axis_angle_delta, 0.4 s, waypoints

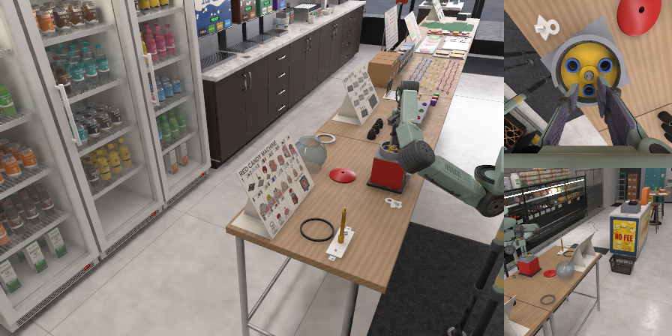R 590 -165 205, 0 0 -100, 86 -52 0, 30. Base. Camera 409 1404 998, 44 -73 -53, -87 -50 -3

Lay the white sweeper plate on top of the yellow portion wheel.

position: -0.9 4.9 4.6; rotation: 0.00 -0.01 -1.00 17.7; gripper: 2.3
base: 0.0 0.0 0.0
